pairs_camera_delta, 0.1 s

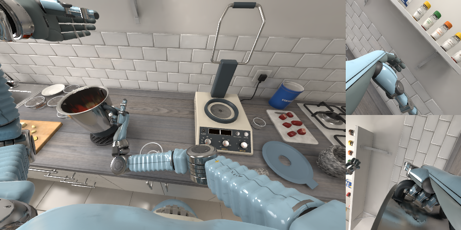R -282 -33 485, -86 -49 -15, 33 -75 57, 0, tips 56 138 64, 24 68 58, 5 65 54, -13 61 47, -31 72 58. L -232 -280 325, 84 -29 45, 54 53 -66, 108, tips 16 -23 126, 25 -155 127, 7 -155 127, -11 -156 122, -28 -156 103. Camera 550, 0 -67 -74

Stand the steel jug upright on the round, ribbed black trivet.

R: position x=+0 y=-2 z=-3 rotation rx=+0.5 ry=-1.2 rz=+1.1 thumb thumb_x=+0 thumb_y=+0 thumb_z=+0 index index_x=+0 index_y=+1 index_z=-2 middle middle_x=+0 middle_y=+1 middle_z=-1 ring ring_x=+0 ring_y=+1 ring_z=-1 little little_x=+0 little_y=+0 little_z=+0 | L: position x=+1 y=+0 z=-1 rotation rx=+0.0 ry=+0.0 rz=+0.1
